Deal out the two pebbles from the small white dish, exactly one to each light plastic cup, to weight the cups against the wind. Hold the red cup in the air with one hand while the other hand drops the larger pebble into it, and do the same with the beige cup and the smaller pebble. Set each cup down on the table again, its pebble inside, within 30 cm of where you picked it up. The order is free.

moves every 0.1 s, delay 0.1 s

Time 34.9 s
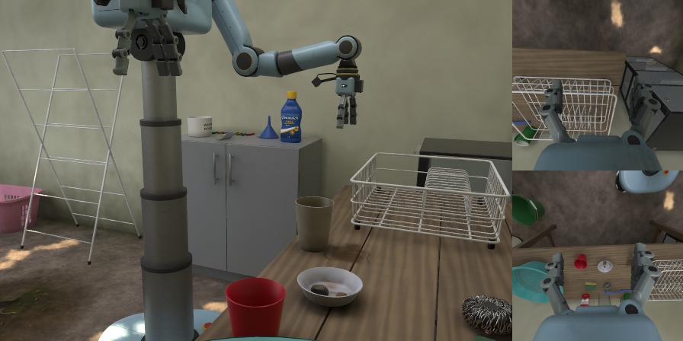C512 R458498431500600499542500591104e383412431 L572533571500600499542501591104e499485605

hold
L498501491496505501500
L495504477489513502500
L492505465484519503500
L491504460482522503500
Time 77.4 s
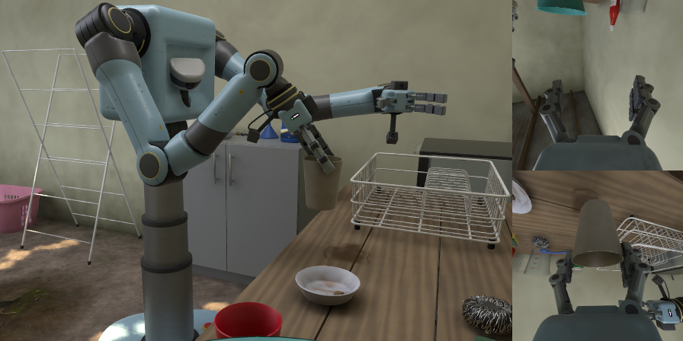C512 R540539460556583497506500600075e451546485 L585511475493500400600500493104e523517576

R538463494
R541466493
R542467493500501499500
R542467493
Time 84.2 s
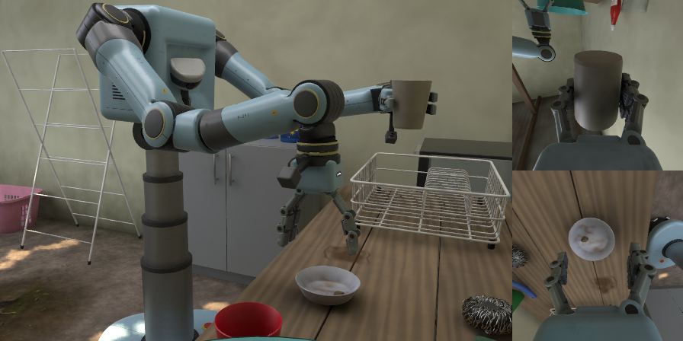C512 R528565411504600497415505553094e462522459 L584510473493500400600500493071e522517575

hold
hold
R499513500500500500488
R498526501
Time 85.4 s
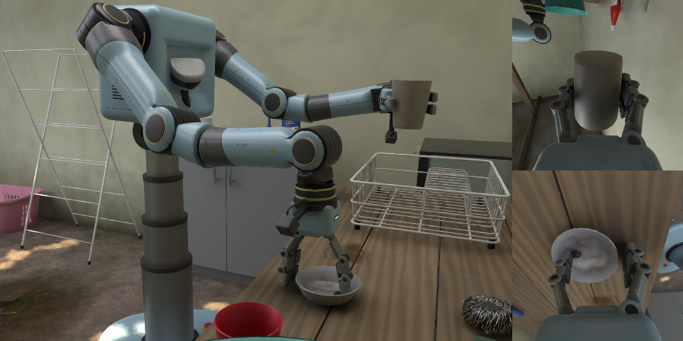C512 R527583411504600497415505552082e462525461 L584510473493500400600500493071e522517575

hold
R500500500
R500500500500500500481
hold
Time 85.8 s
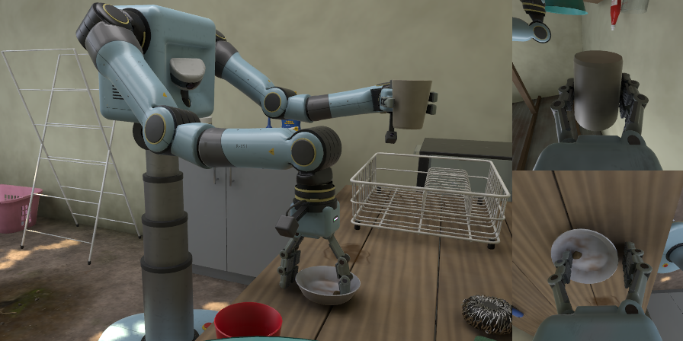C512 R527583411504600497415505553082e462525461 L584510473493500400600500493071e522517575

hold
hold
hold
hold
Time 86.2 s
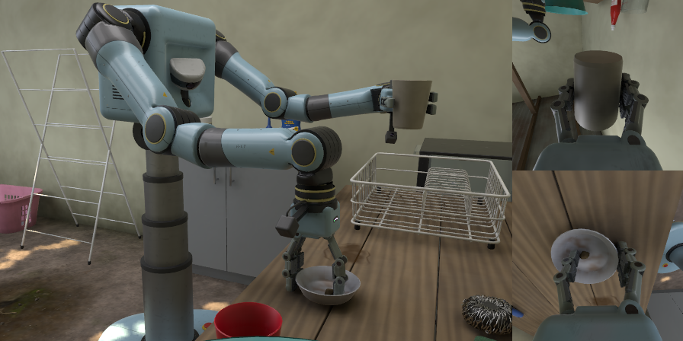C512 R527583411504600497415505552063e462525461 L584510473493500400600500493071e522517575

R500497501
R500493501
R500489500
R499486500
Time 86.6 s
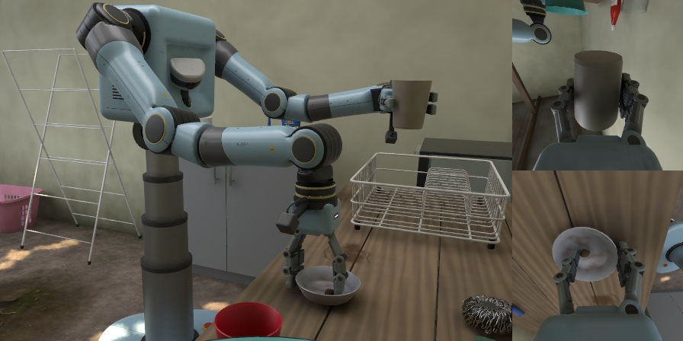C512 R527581411504600497415505552063e462525461 L584510473493500400600500493071e522517575

R500483500
R503480499
R506481496
R509487494
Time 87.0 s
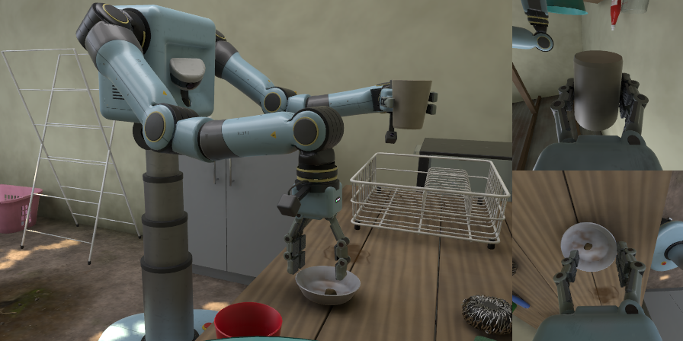C512 R528574411504600497415505553063e462524460 L584510473493500400600500493071e522517575

R510493494
R509495495
R506496497
hold
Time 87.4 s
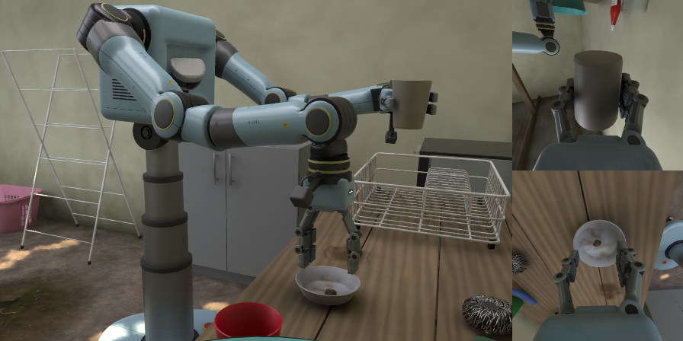C512 R532571408504600497415505553063e467517459 L584510473493500400600500493071e522517575

R500499500
hold
hold
R500499500500500500460
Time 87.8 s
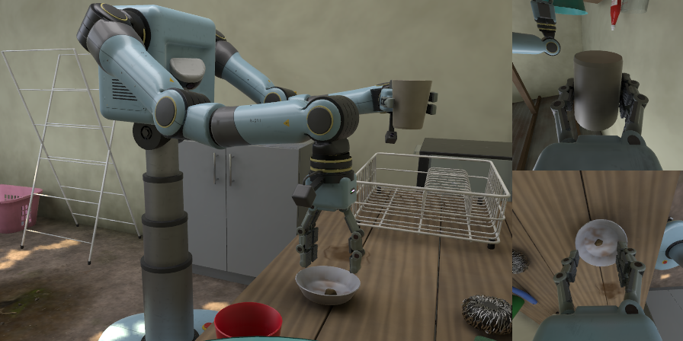C512 R533571408504600497415505552063e468516459 L584510473493500400600500493071e522517575

hold
hold
hold
hold
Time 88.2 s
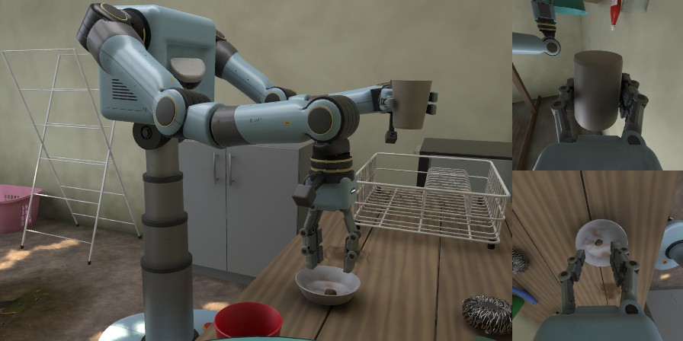C512 R533571408504600497415505552037e468516459 L584510473493500400600500493071e522517575

hold
hold
hold
R499505500500502500500
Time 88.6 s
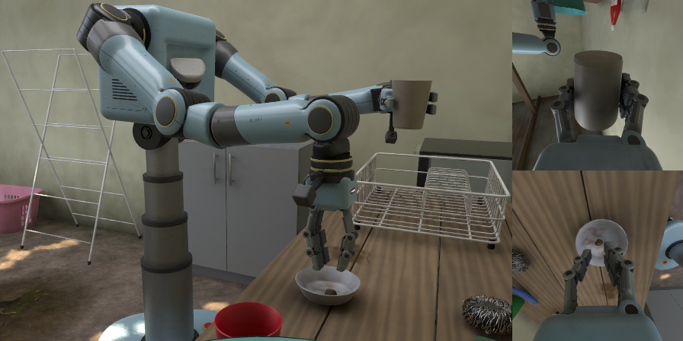C512 R533571408504600497415505552023e468516459 L584510473493500400600500493071e522517575

R498514500500504500500
R498520500500504500500
R499519500
R500514500
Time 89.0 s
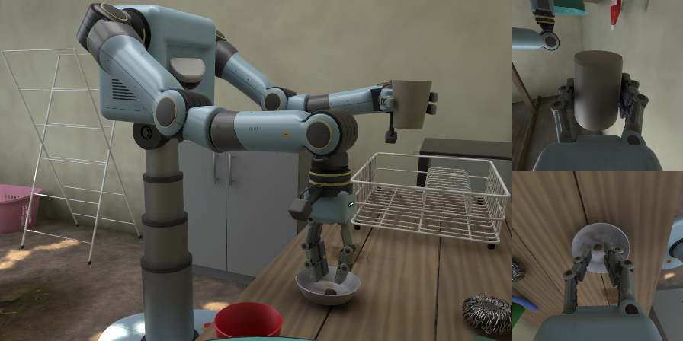C512 R532577408503600497417504556023e468516459 L584510473493500400600500493071e522517575

R500511501
R500510501
R500509500
R500506500
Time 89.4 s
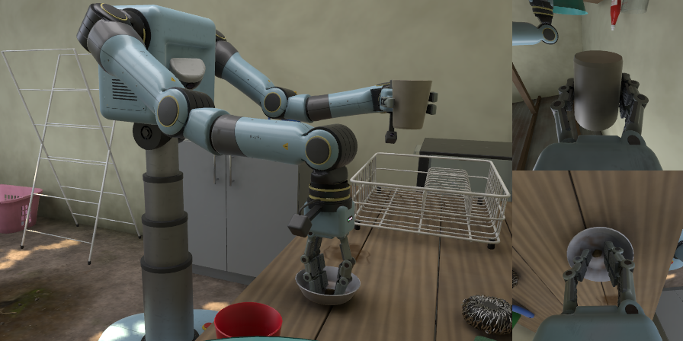C512 R532582408503600497417504556023e469516460 L584510473493500400600500493071e522517575

hold
hold
R499503501500500500488
hold
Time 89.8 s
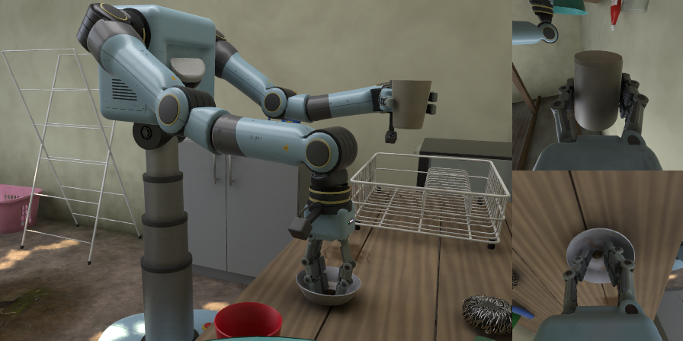C512 R532583408504600497417505556023e469515460 L584510474493500400600500493071e522517575

hold
hold
hold
hold
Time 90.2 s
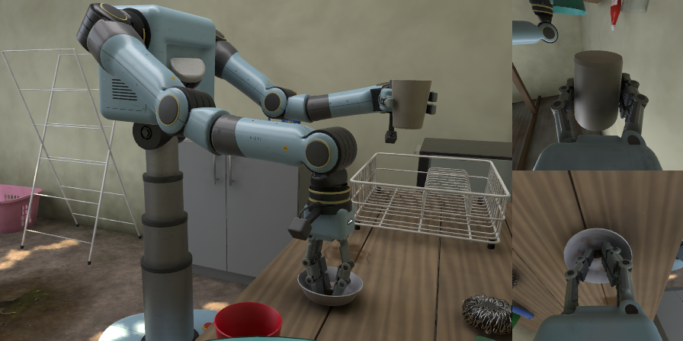C512 R532583408504600497417505556014e469515460 L584510474493500400600500493071e522517575

R499499500500501500500
R499494500
R499486501500501499500
R500481501501501499500
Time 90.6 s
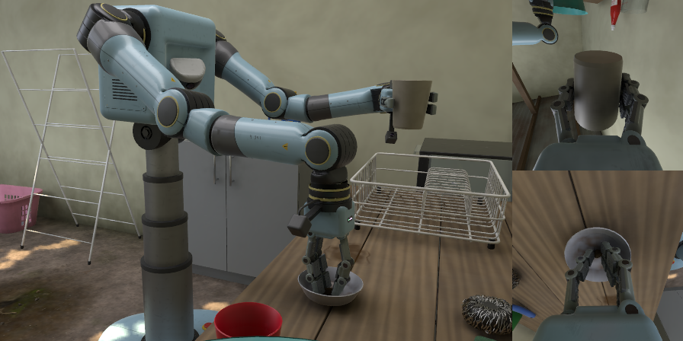C512 R532581408504600497418505557013e468516460 L584510473493500400600500493071e522517575

R501473501501503499500
R503463503501504498500
R506455507502506497500
R510451512503508496500
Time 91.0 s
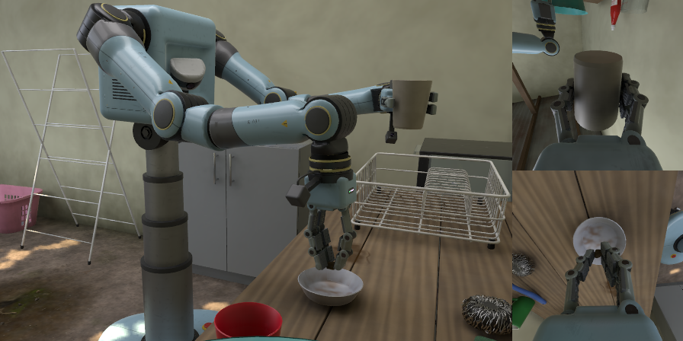C512 R533569409506600498421507561012e467517459 L584510473493500400600500493071e522517575

R516450518504510495500
R521452523504511494500
R524454525504512493500
R525456527505513493500
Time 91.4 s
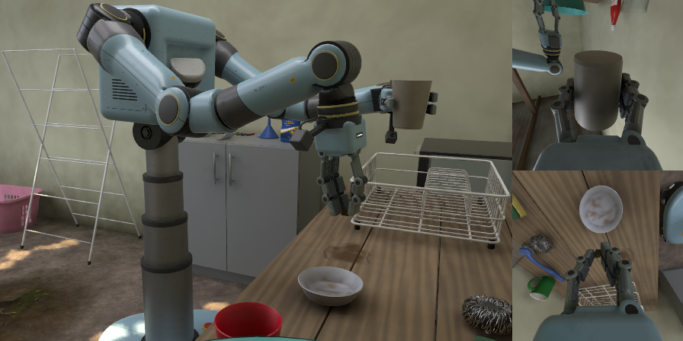C512 R541548417515599501432510572012e469515459 L584510473493500400600500493071e522517575

R526457528505513493500
R526457528505513493500
R526457528505513492500
R526457527505513492500
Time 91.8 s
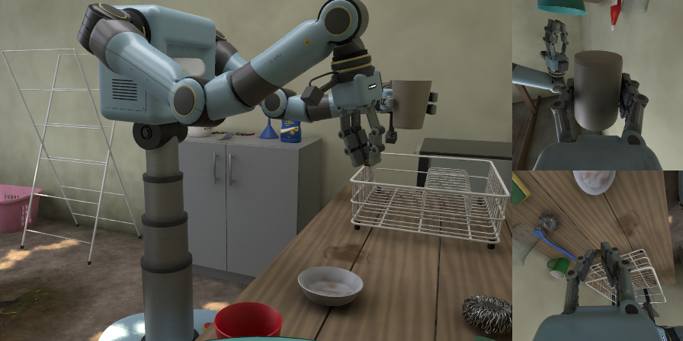C512 R552530428525597503448510585012e475511463 L584510473493500400600500493071e522517575

R526457527504514493500
R526457527504514493500
R526457528505514492500
R526457527505514492500
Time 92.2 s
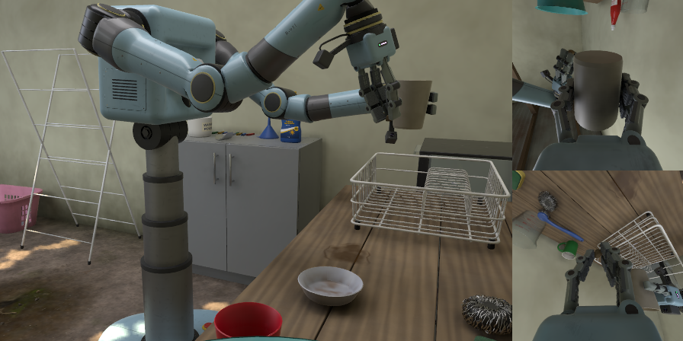C512 R563512440536593503468510594012e483504469 L584510474493500400600500493071e522517575

R526458527505514492500
R527458527505514492500
R528462529504514492500
R530468533504514491500
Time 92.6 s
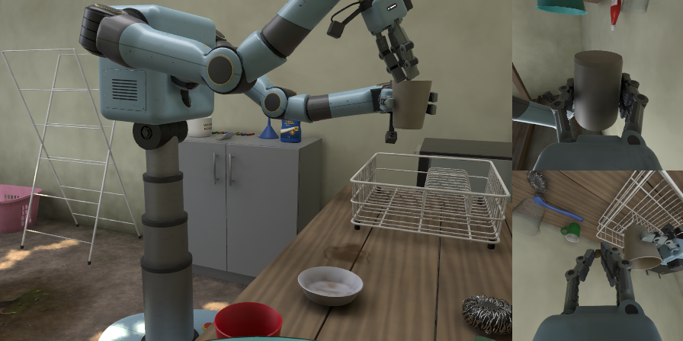C512 R574494451547588501489505599012e490495475 L584510473493500400600500493071e522517575

R528482537504512492500
R521498540503509495500
R513509538502506497500
R506511532501503498500
